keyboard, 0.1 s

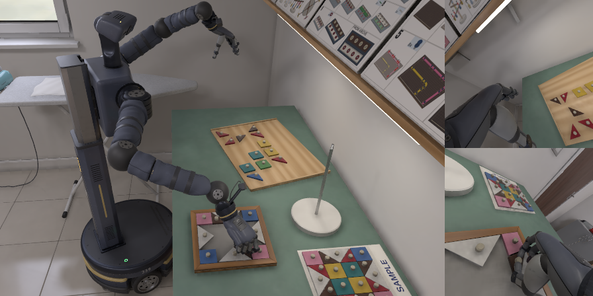R 95 901 748, 3 100 -3, 74 -4 -67, 3, tips 18 33 106, 19 57 108, 7 45 63, -10 42 56, -22 42 51. L 29 522 1547, 0 100 0, -87 0 -49, 96, tips 15 12 123, 21 -106 124, 4 -106 125, -13 -107 122, -28 -104 102. Base. Camera 1740, 1 56 83, 100 -2 0

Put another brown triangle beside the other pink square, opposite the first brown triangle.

R> s1 x3
